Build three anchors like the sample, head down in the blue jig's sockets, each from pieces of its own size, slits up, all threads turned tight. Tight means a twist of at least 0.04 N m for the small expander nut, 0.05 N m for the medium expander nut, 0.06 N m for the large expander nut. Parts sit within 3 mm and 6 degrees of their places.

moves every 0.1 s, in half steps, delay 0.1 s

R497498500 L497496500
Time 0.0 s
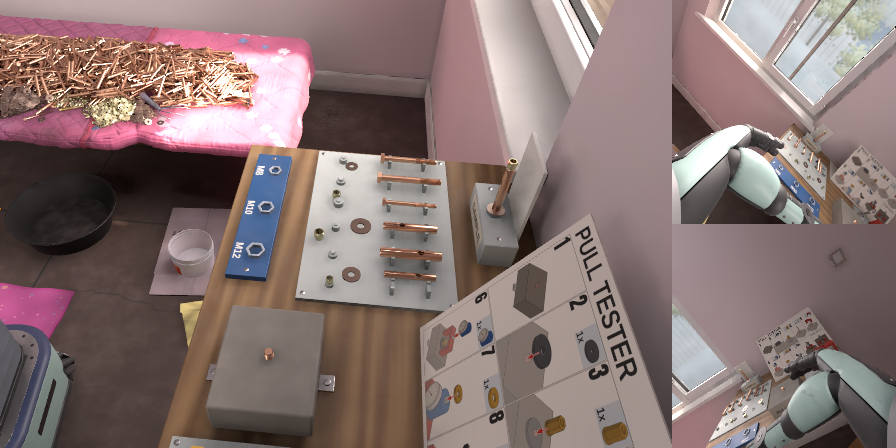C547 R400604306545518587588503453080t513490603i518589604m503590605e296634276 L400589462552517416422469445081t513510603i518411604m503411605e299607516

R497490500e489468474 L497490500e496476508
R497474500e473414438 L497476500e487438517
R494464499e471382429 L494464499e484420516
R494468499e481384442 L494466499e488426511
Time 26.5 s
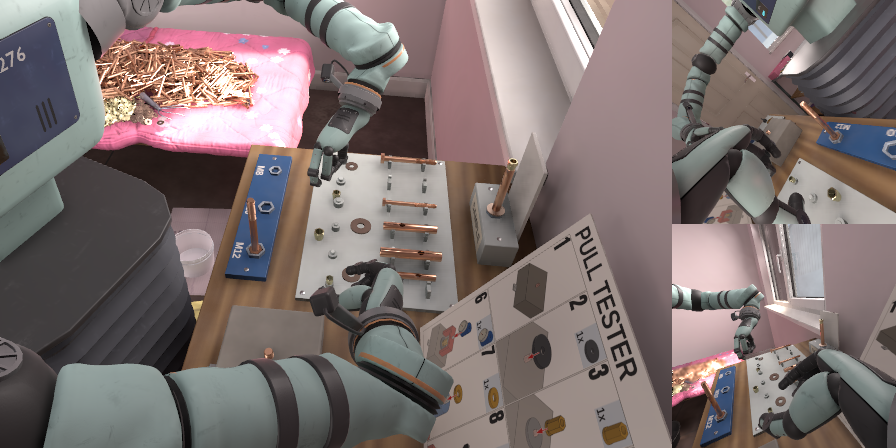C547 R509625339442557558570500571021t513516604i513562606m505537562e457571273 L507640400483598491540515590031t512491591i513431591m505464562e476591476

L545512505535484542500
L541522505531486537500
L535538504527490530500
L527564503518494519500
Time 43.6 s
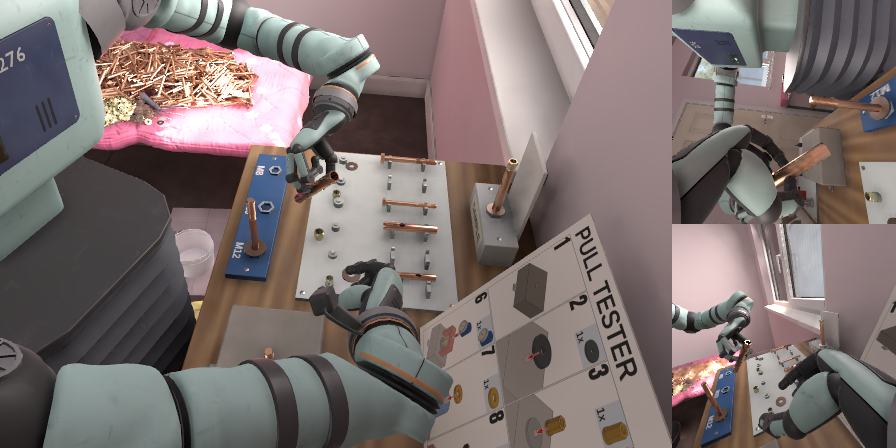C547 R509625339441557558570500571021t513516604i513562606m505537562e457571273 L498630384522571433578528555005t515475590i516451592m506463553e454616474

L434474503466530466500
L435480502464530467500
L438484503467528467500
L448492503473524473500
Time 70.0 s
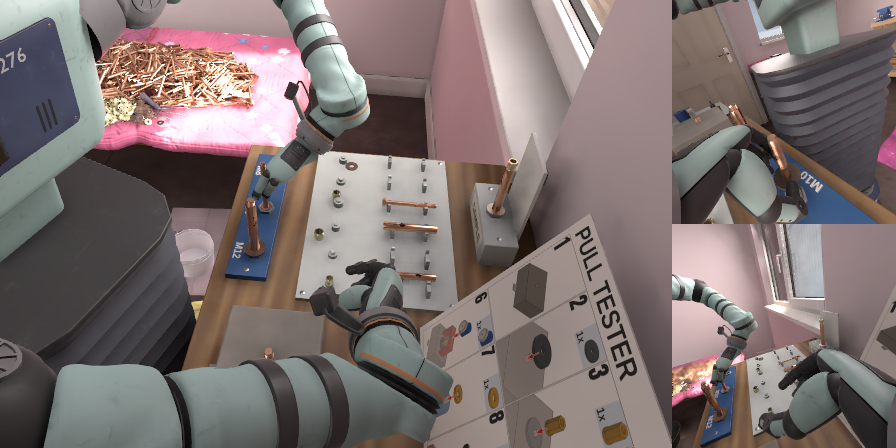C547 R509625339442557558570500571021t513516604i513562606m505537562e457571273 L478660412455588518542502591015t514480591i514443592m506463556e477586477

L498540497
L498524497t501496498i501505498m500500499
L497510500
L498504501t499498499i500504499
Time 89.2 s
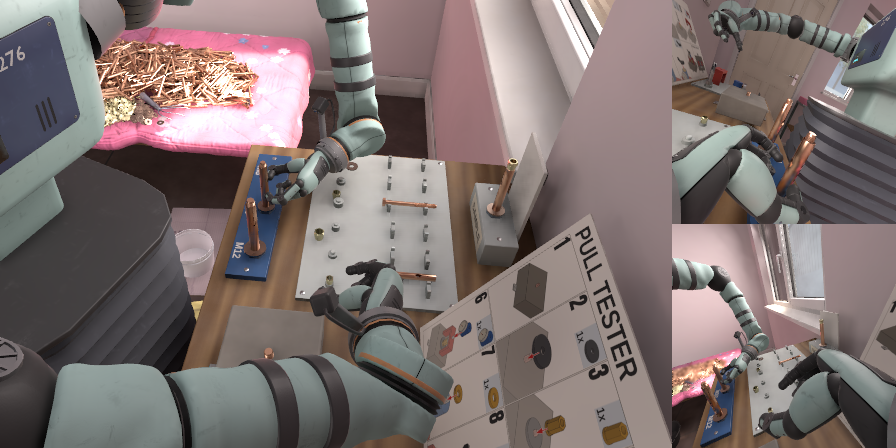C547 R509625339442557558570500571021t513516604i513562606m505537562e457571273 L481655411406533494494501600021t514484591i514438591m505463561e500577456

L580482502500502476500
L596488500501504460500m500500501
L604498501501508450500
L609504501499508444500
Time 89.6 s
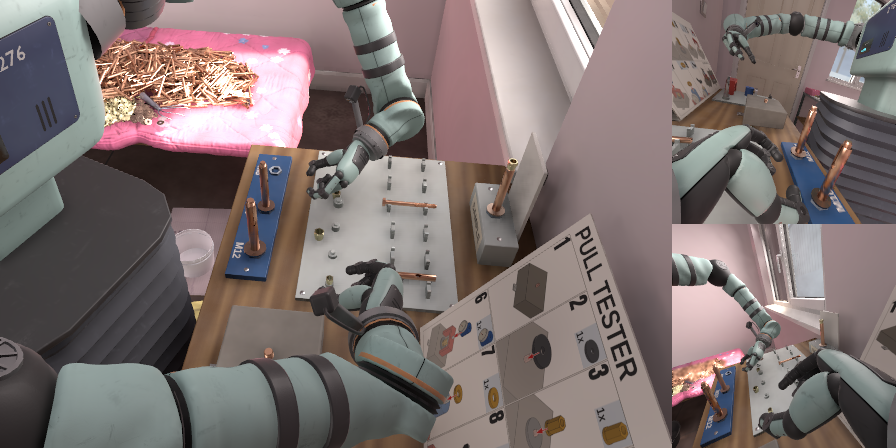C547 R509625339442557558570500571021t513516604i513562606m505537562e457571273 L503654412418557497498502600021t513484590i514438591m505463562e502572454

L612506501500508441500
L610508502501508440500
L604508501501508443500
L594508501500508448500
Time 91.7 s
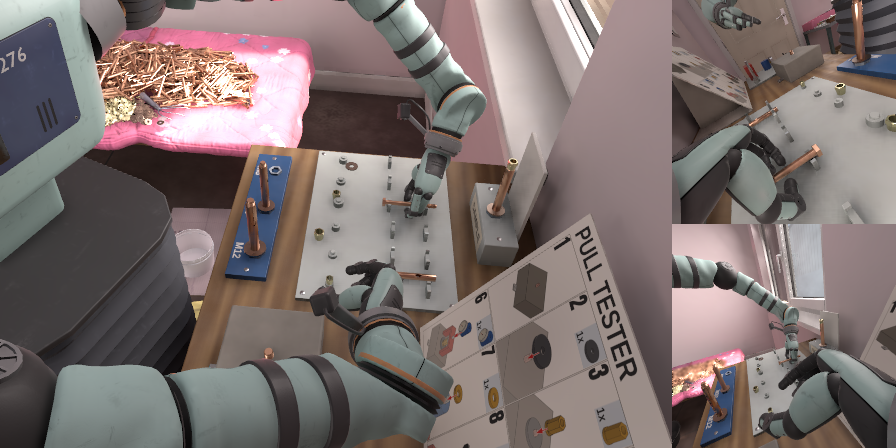C547 R509625339442557558570500571021t513516604i513562606m505537562e457571273 L541667413469595502508500600010t514477590i515444591m505463562e506577447

hold
Lt500498500i500503500
Lt500496500i500505500
hold
Lt501497500i501505500
Li501505500
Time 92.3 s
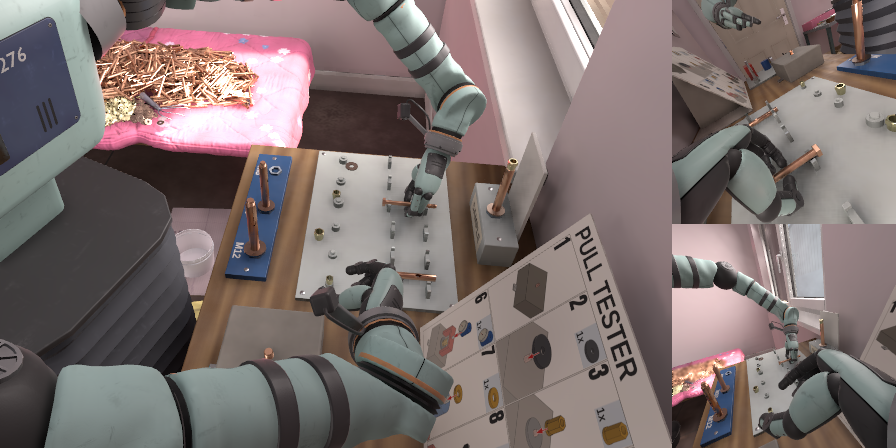C547 R509625339442557558570500571021t513516604i513562606m505537562e457571273 L541667413469595502508500600005t514473590i515449592m505463562e506577447

Lt500498500i500505500
Lt500498500i500505500
Lt500497500i501505500
Lt500501500i500501500
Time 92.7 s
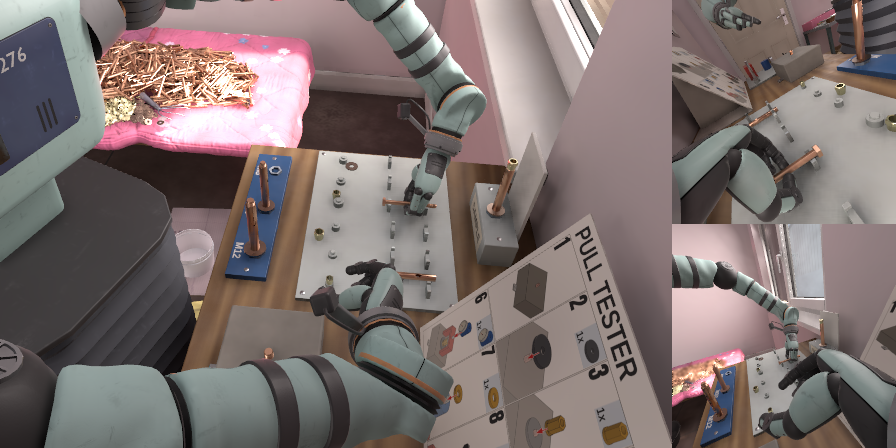C547 R509625339442557558570500571021t513516604i513562606m505537562e457571273 L541667413469595502508500600000t515471591i516454592m505463562e506577447

Lt500498498i500502498m500500499
Lt501495497i501504496m500500497
Lt501494497i501505497
Lm500500497
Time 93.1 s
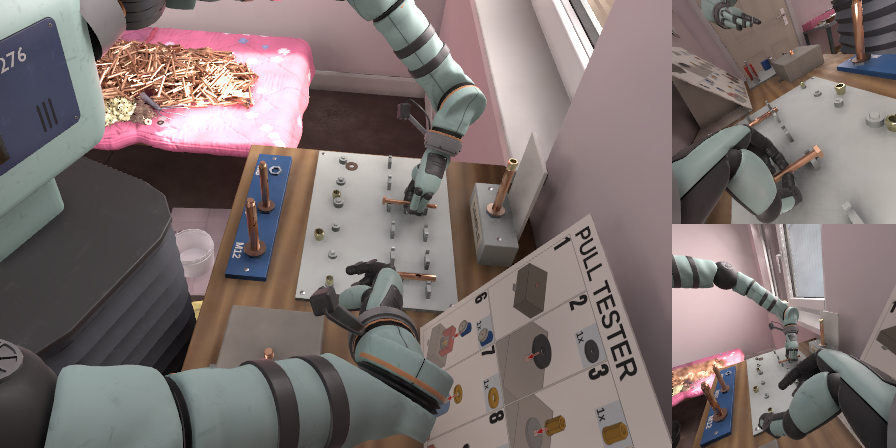C547 R509625339442557558570500571021t513516604i513562606m505537562e457571273 L541667413469595502508500600000t515471590i516455591m505463560e506577447

L496492498t501494498i501505498m500500497
L497488500t500494498
L497478500i501506497m500500497
L497470500
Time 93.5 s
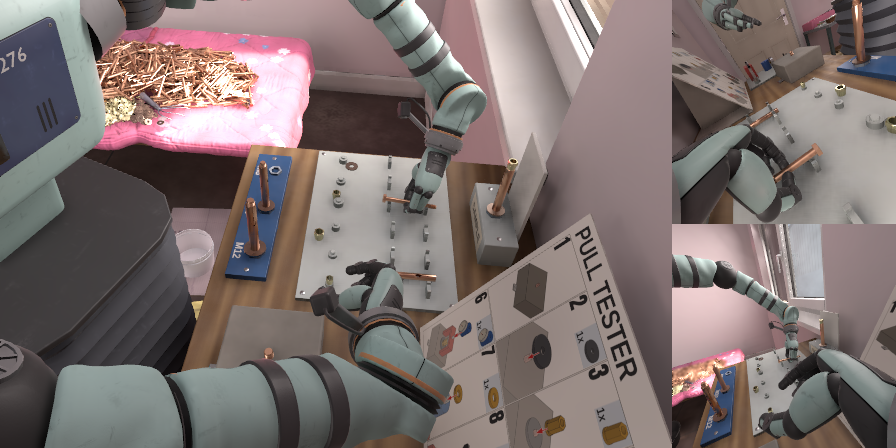C547 R509625339441557558570500571021t513516604i513562606m505537562e457571273 L541665413469595502508500600000t515470590i516455592m505463557e506576448

L497472500
L496478498t501495498m500500498
hold
hold
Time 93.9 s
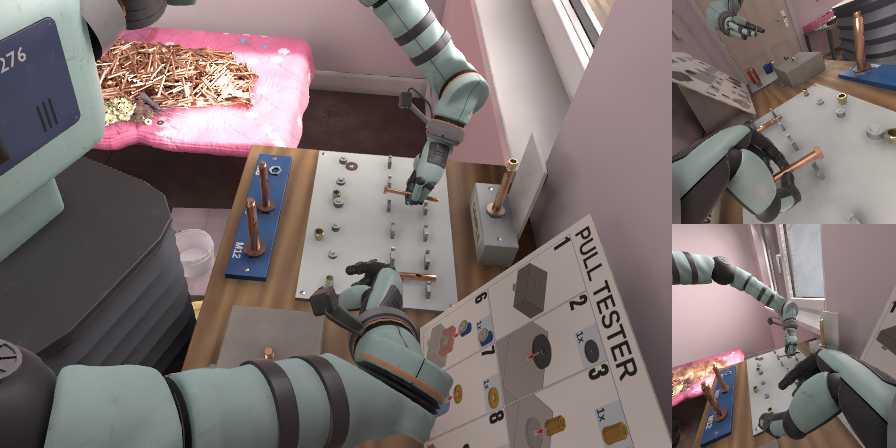C547 R509625339442557558570500571021t513516604i513562606m505537562e457571273 L540661413469595502508500600000t514470590i516455592m505463554e505573449

L497496500m500499498
hold
L496494501499500498500
L487494502495504494500
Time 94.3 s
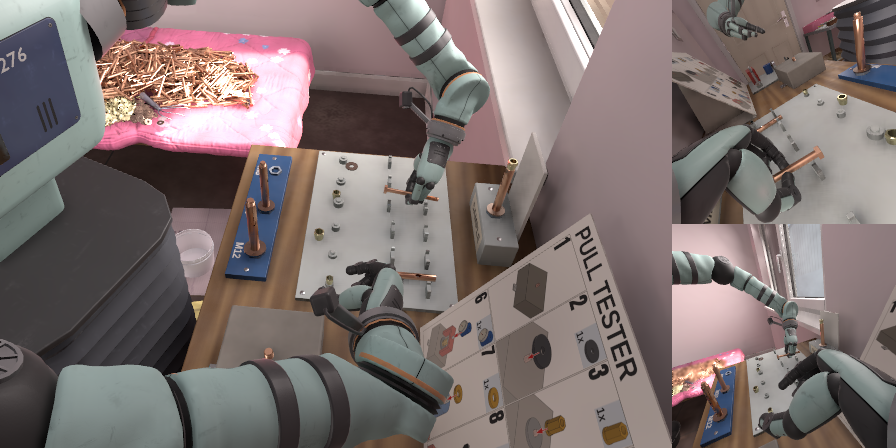C547 R509625339441557558570500571021t513516604i513562606m505537562e457571273 L540661413469595502508500600000t514470590i516455592m505462553e505572449

L476492507489510488500
L459490515478518479500
L445488520470522472500
L438486523465526468500
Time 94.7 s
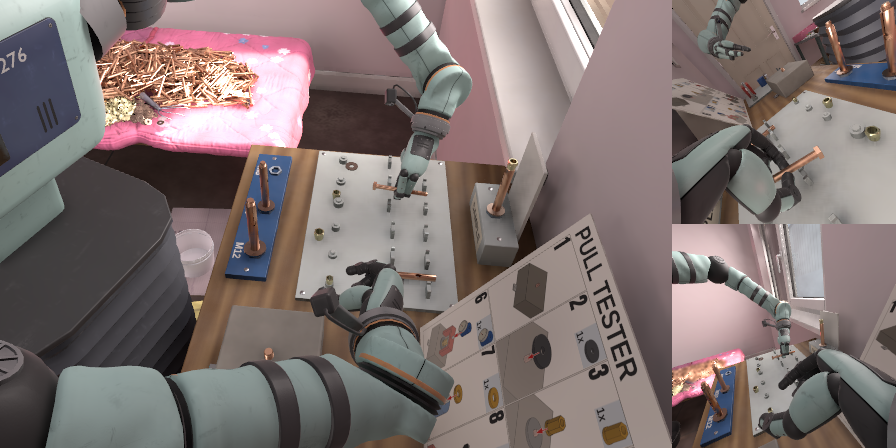C547 R509625339441557558570500571021t513516604i513562606m505537562e457571273 L533660416483598490521513597000t514470590i516455592m505462552e499569459

L434486525464528467500
L431488525464528467500
L433490523464530467500
L436490524461530466500
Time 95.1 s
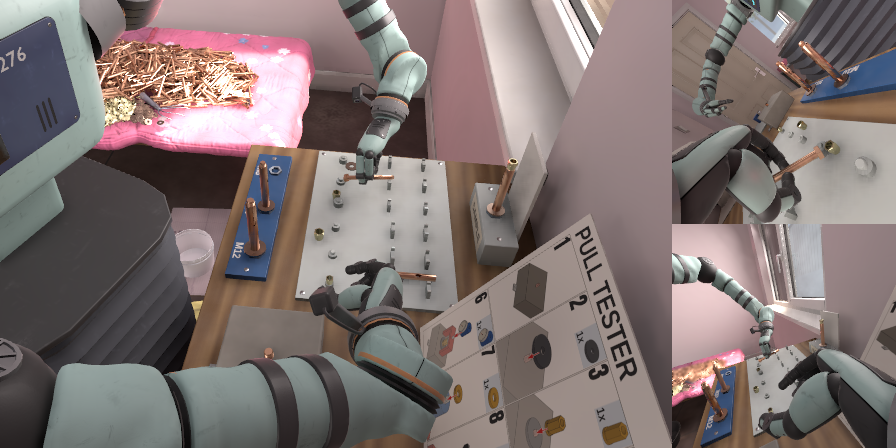C547 R509625339442557558570500571021t513516604i513562606m505537562e457571273 L519658420504594465546529584000t514470590i516455592m505462552e489567470

L434490525461530466500
L434490525463530465500
L436492524463530465500
L437492525463530465500
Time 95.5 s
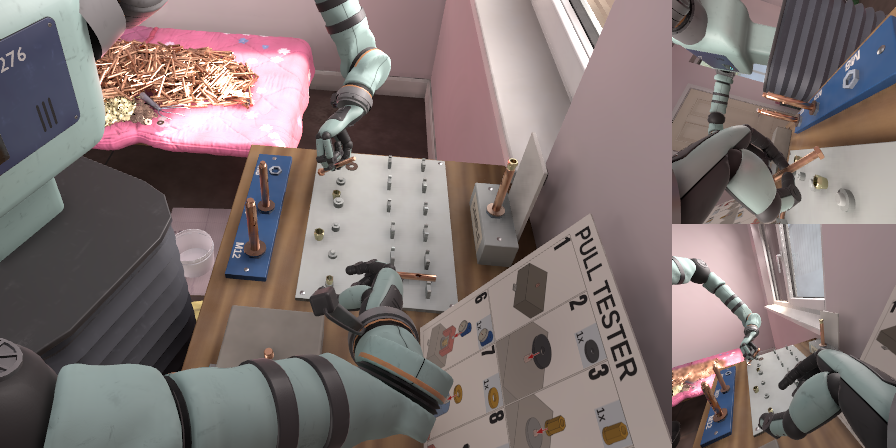C547 R509625339442557558570500571021t513516604i513562606m505537562e457571273 L506656425516577438571535561000t514470590i516455592m505462552e482566474

L438492523463530465500
L438492523463530465500
L438494523464528467500
L440494523464528467500e498514501
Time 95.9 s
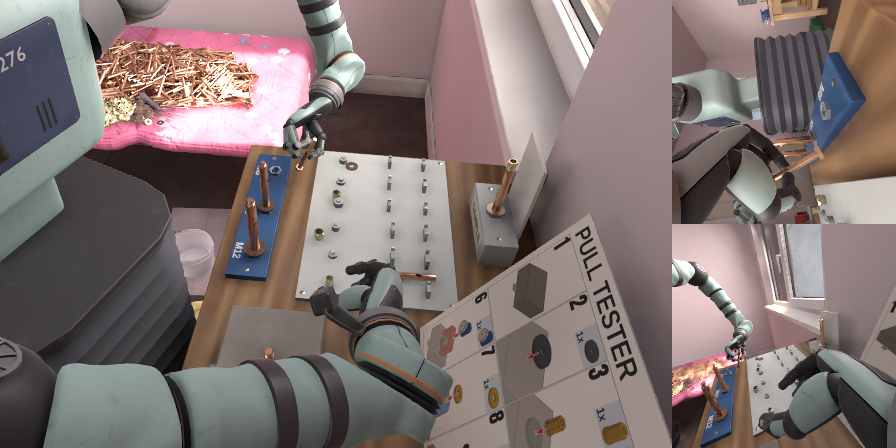C547 R509625339442557558570500571021t513516604i513562606m505537562e457571273 L492654430517552416590527534000t514470590i516455592m505462552e480569476

L442494522466528466500
L450498516469524471500
L464502511478518479500
L477506506488512487500
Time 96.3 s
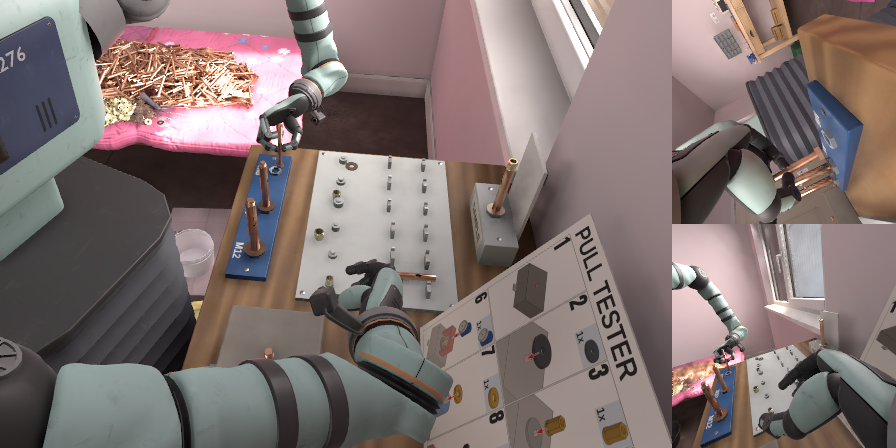C547 R509625339442557558570500571021t513516604i513562606m505537562e457571273 L482654434510528405598512514000t514470590i516455592m505462552e479572477

L490506503
L494502499499502498500
hold
L499496498
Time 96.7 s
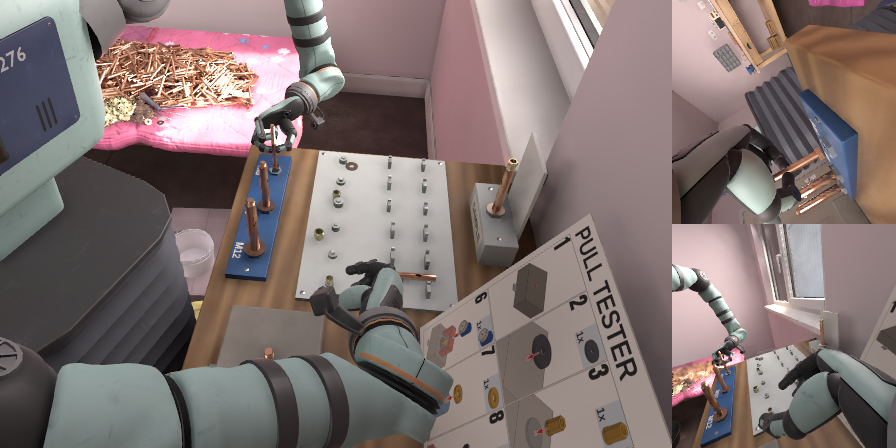C547 R509625339442557558570500571021t513516604i513562606m505537562e457571273 L481655434508526404599510511000t514470590i516455592m505462552e479574477

hold
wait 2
L497498500503502500500t502494498
L497500500507504503500
hold
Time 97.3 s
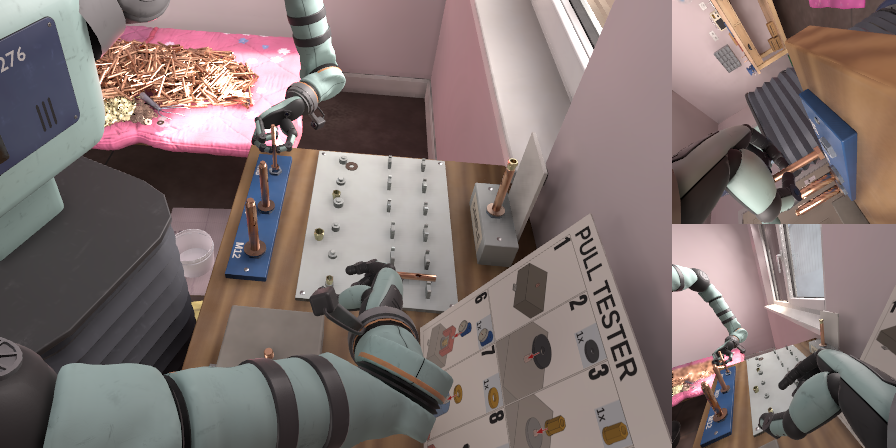C547 R509625339442557558570500571021t513516604i513562606m505537562e457571273 L481655434506528404599511509000t515470590i516455592m505462552e480573477

L499500498503502500500
hold
L497500500
hold
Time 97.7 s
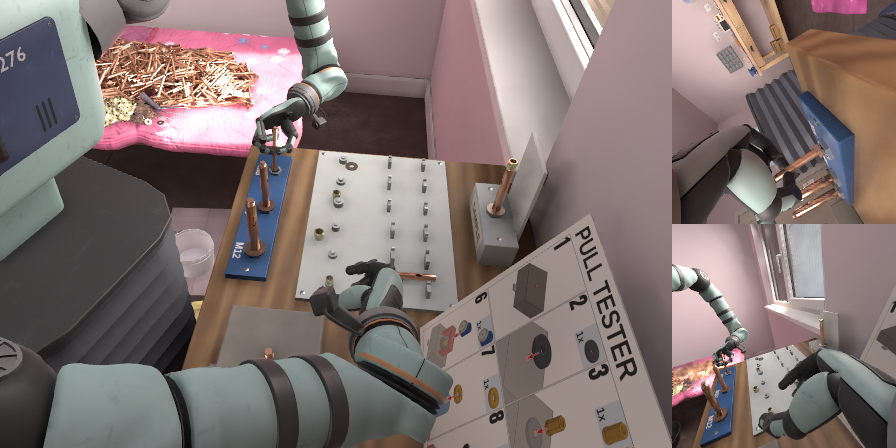C547 R509625339442557558570500571021t513516604i513562606m505537562e457571273 L481656434505529404599511509000t515470590i516455592m505462552e480574476

hold
hold
L497494500500500497500
L497492500500498493500
L497492500499498491500
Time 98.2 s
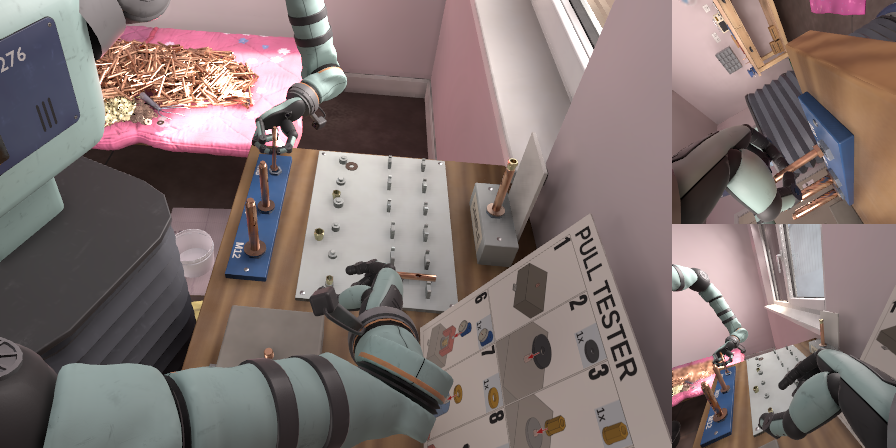C547 R509625339441557558570500571021t513516604i513562606m505537562e457571273 L481655434506529404599509509000t515470590i516455592m505462552e479573477

L496496498500498493500
hold
L497498500
hold
hold
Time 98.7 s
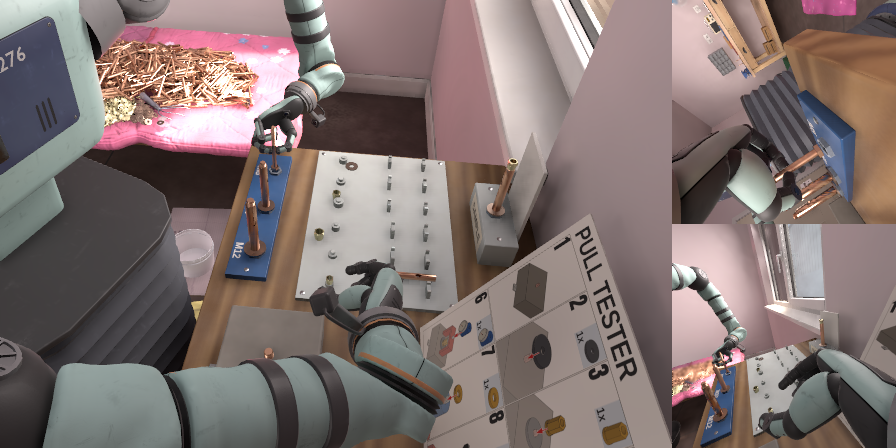C547 R509625339442557558570500571021t513516604i513562606m505537562e457571273 L481655434508529404599506510000t515470590i516455592m505462552e479572477

L497498500500500497500
L497500500
L499500498
L499502498
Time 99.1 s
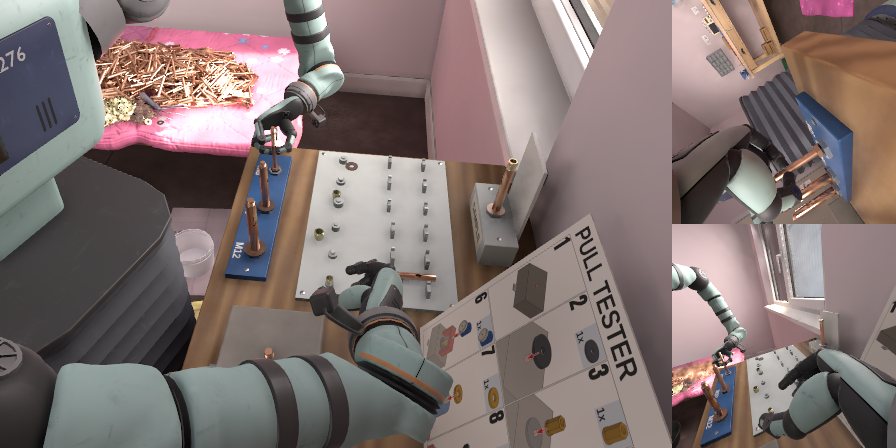C547 R509625339442557558570500571021t513516604i513562606m505537562e457571273 L481656434509529405599504510000t515470590i516455592m505462552e479572477

L499504498
L497504500
L496502498
L496500498
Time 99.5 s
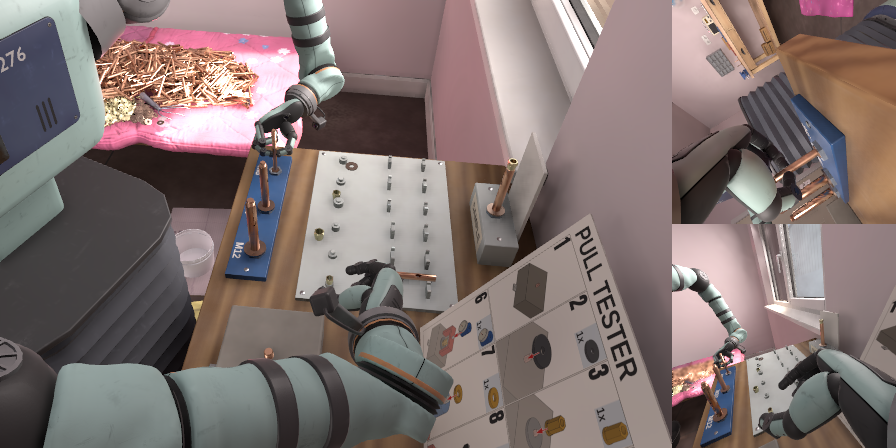C547 R509625339442557558570500571021t513516604i513562606m505537562e457571273 L481657434508528405599504510000t515470590i516455592m505462552e479574477

hold
hold
L500498500500502497500t500497499i500503499
L500498500500506497500t501500500i500501500
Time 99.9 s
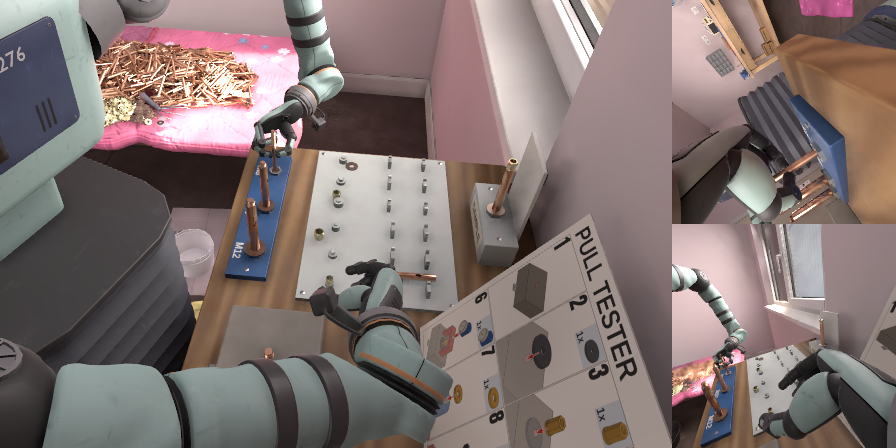C547 R509625339442557558570500571021t513516604i513562606m505537562e457571273 L481657434508529405599504510000t515470590i516455592m505462552e479574477

L497498500500506500500t500501500i500499500
L497498500500506500500t500502500i500499499
L497498500500508500500t500502500i500498499
L499496498500508500500t500503500i500497500
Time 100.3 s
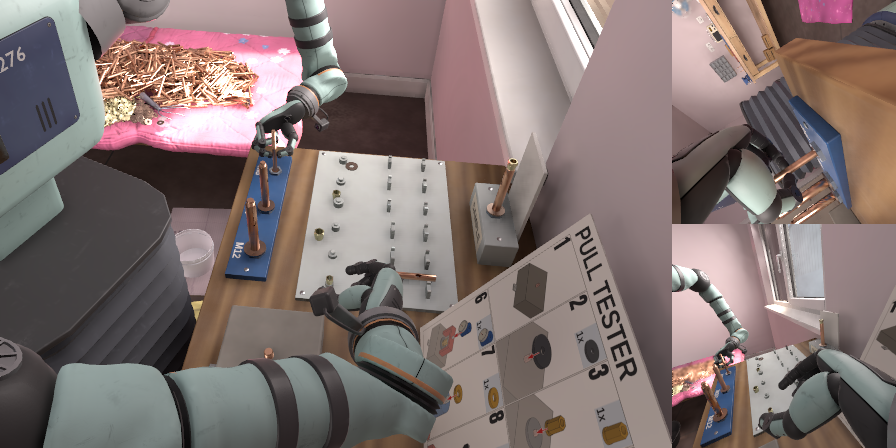C547 R509625339441557558570500571021t513516604i513562606m505537562e457571273 L481658434503529404600504504002t515472591i515453592m505462552e480574476

L499496498500508500500t500508500i499490500m500501504
L497496500500508500500t499512501i498485500m500502506
L497494507t498510500m500502506
L498492514t499505500m500500505
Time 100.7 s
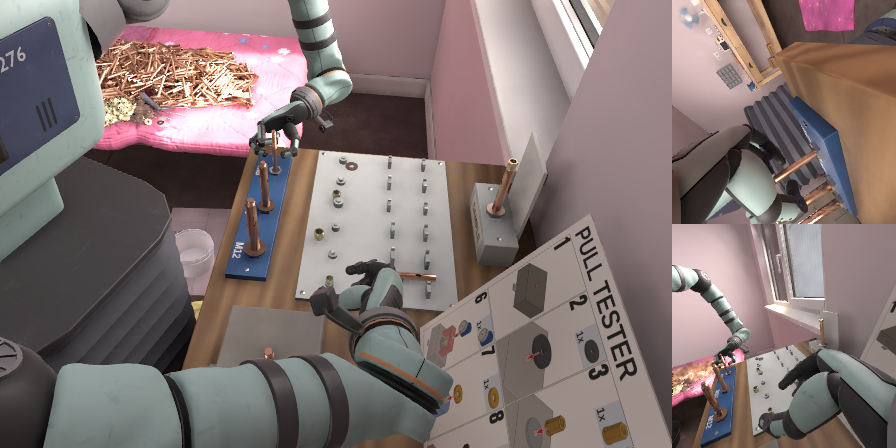C547 R509625339442557558570500571021t513516604i513562606m505537562e457571273 L481657435498529404600504499019t514483591i514440592m505464558e481574476

L500484527506500501500m500499504
L507478537511498502500
L516480533522496504500m500500502
L524486520537494508500
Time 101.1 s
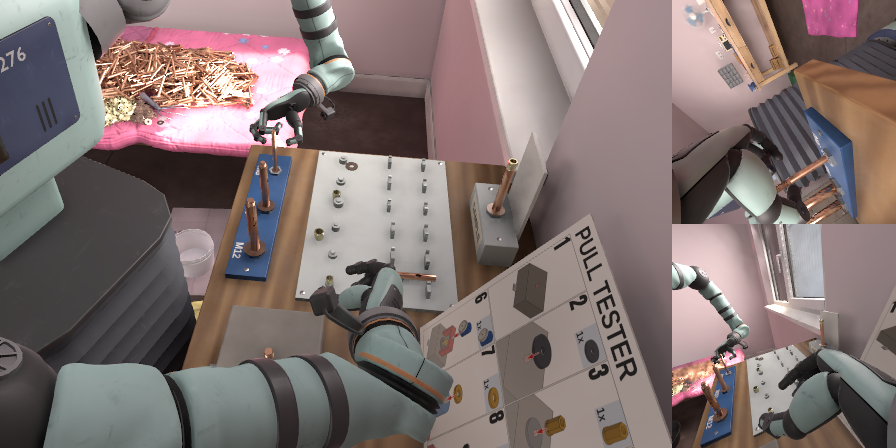C547 R509625339442557558570500571021t513516604i513562606m505537562e457571273 L483654442499538407600506501022t514484591i514437592m505463562e479569477

L530492508549492509500
L536498499554492510500
L538500495555492512500
L538502495557490511500
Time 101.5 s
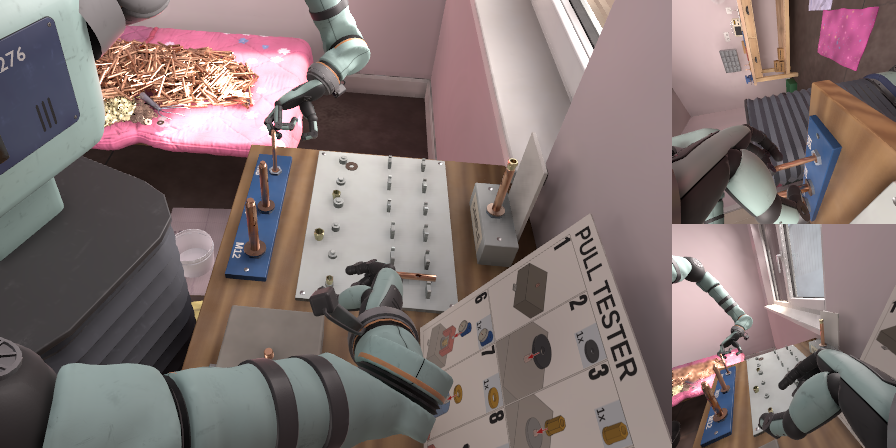C547 R509625339441557558570500571021t513516604i513562606m505537562e457571273 L491655443499570429599512510021t514484591i514437592m505464562e479562476

L538504495557490511500
L538502495557490511500
L538504495557490511500
L537504493557490511500
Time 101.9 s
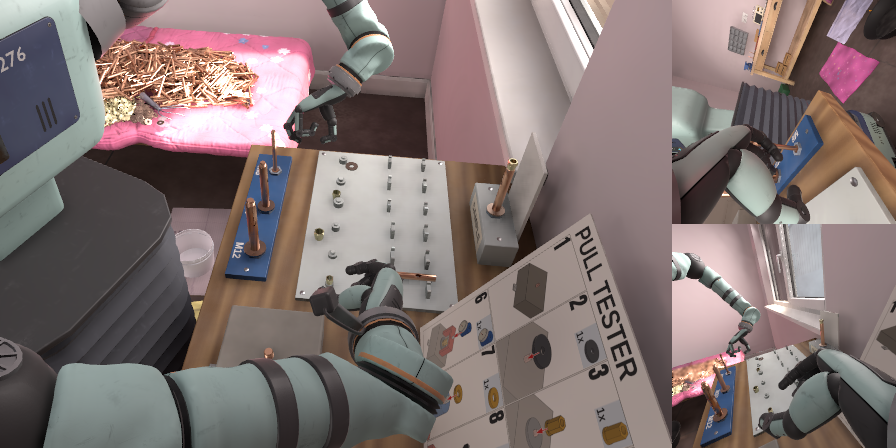C547 R509625339442557558570500571021t513516604i513562606m505537562e457571273 L500658443496594465597512523021t514484591i514437592m505464562e482562474

L537504493558490512500e539522472
L539506492558490512500e546524465
L539508492557490511500
L538508495557490511500
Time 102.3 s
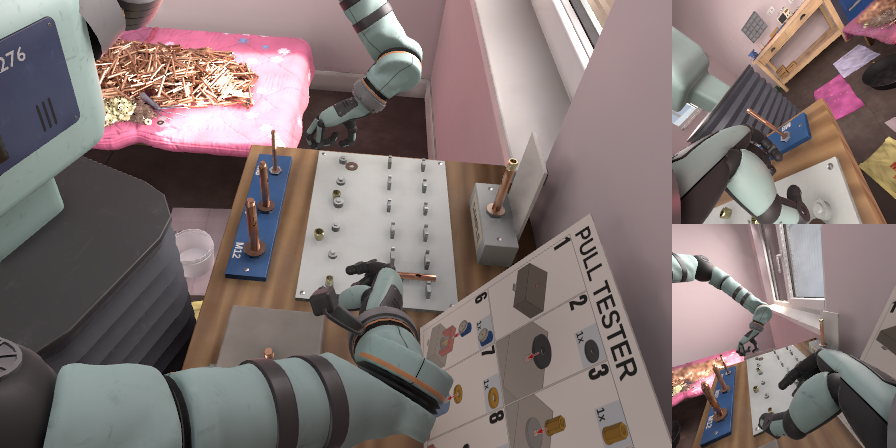C547 R509625339442557558570500571021t513516604i513562606m505537562e457571273 L509660443488599507593509535021t514484591i514437592m505464562e491567467

L537508493554492510500
L533508494550492508500
L524506495539494506500
L515502497525496504500
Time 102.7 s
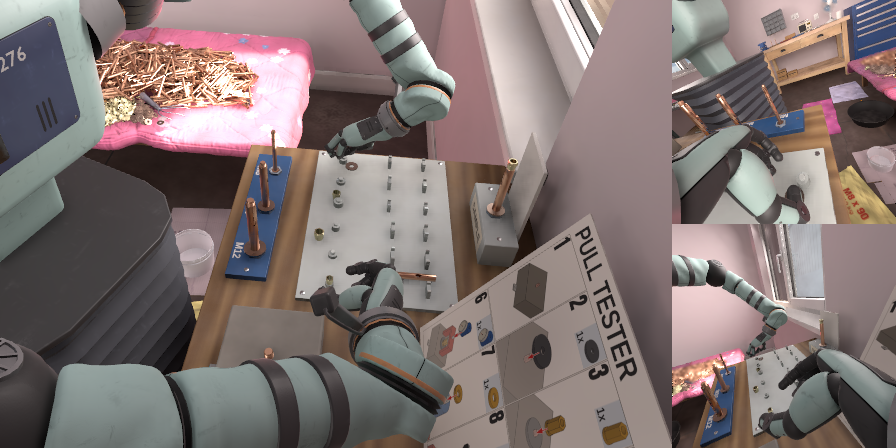C547 R509625339441557558570500571021t513516604i513562606m505537562e457571273 L516662444480589540591501542021t514484591i514437592m505464562e500574456

L506498498512498503500
L497496500503500500500
hold
L497498500
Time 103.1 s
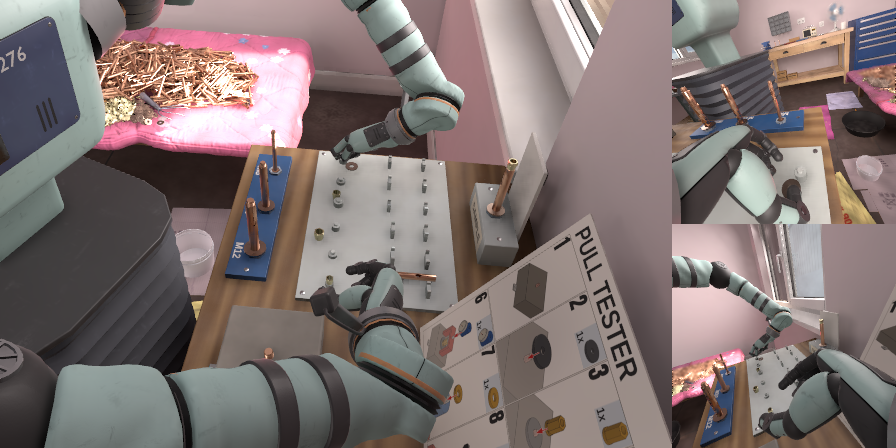C547 R509625339442557558570500571021t513516604i513562606m505537562e457571273 L517662444479587545590500543021t514484591i514437592m505464562e502575454

hold
hold
L496502498
L496508498
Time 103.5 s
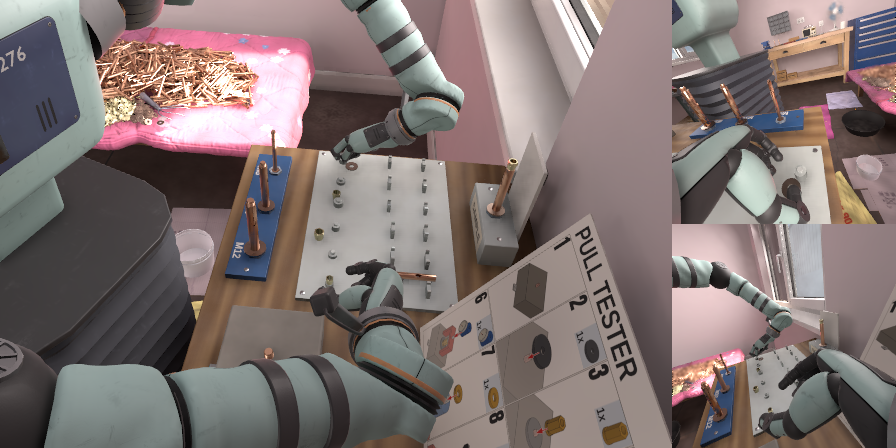C547 R509625339441557558570500571021t513516604i513562606m505537562e457571273 L517663443479587545590500543021t514484591i514437592m505464562e502576454

L497516500502500499500
L497522500
L496522498
L496518498
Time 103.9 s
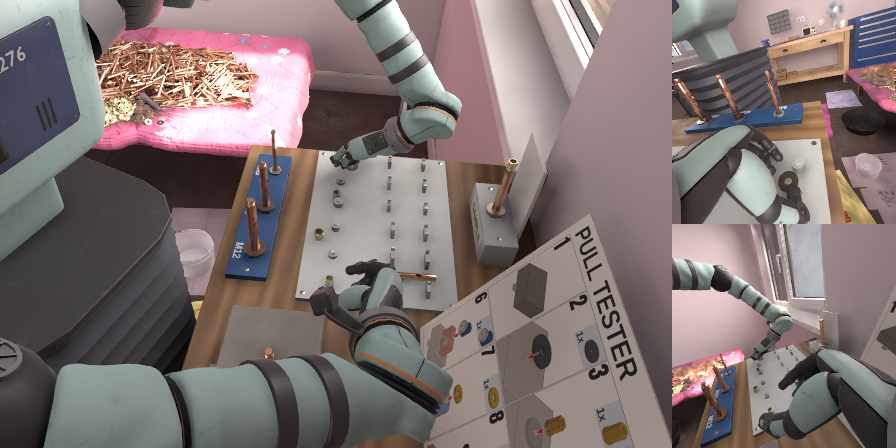C547 R509625339442557558570500571021t513516604i513562606m505537562e457571273 L517668444479587546590500543021t514484591i514437592m505464562e503579452

L497510500
L497504500
hold
hold
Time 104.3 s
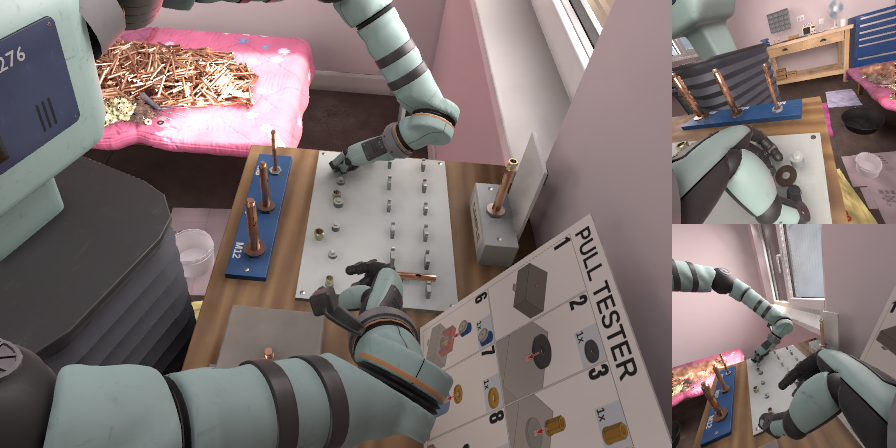C547 R509625339442557558570500571021t513516604i513562606m505537562e457571273 L517670443479587545590500543021t514484591i514437591m505464562e503581452

hold
Lt500497500i500502501
Lt500495500i500505501
Lt500495500i500505500
Li500505500
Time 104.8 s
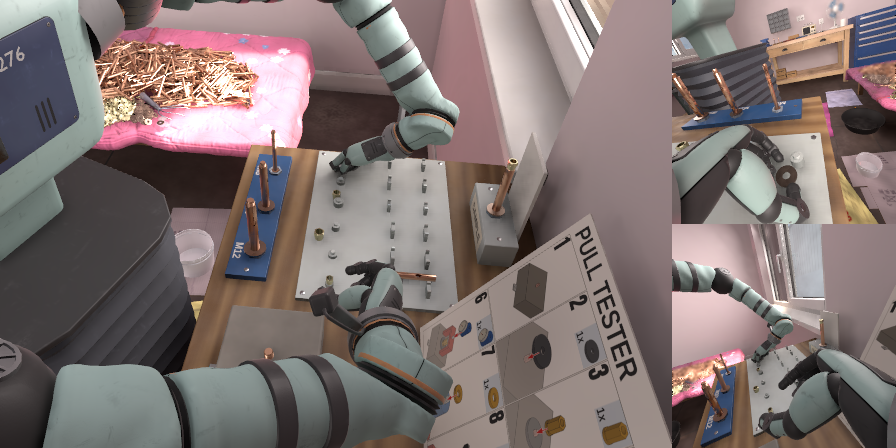C547 R509625339442557558570500571021t513516604i513562606m505537562e457571273 L517670443479587545590500543016t514481591i514441591m505464562e503581452

Lt500498500i501505500
Lt500498500i501505500
Lt500497500i501505500
Lt499497500i500505500
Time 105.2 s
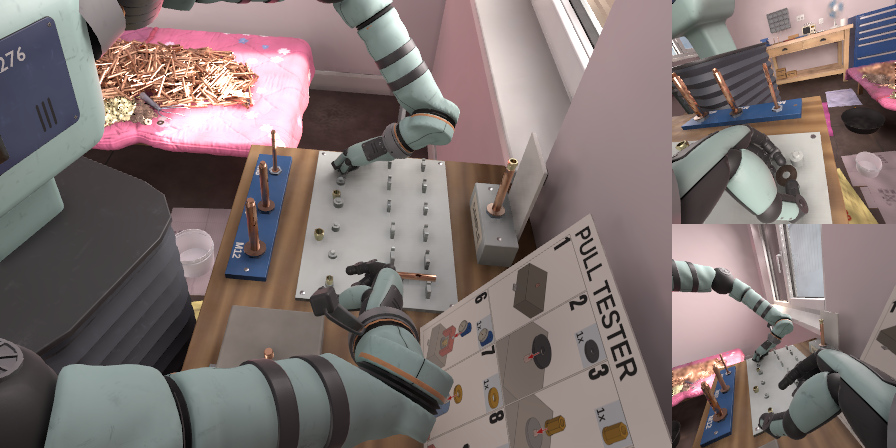C547 R509625339442557558570500571021t513516604i513562606m505537562e457571273 L517670443479587545590499543011t515479591i515447591m505464562e503581452

Lt499499500i499501500
L497498500t499498499i500502499m500500499
Lt500497498i501503498m500500497
L497496500
L497494500t500496499i501505499m500500497
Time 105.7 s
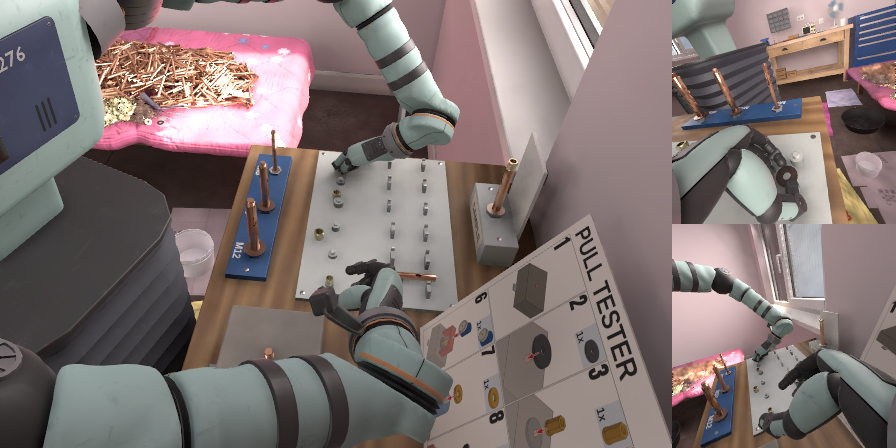C547 R509625339442557558570500571021t513516604i513562606m505537562e457571273 L517670443479587545590500543011t515478591i515446591m505464560e503581452

L500490500t499497499m500500497
L502484499t499498499i500504499
L500480497
L500480497
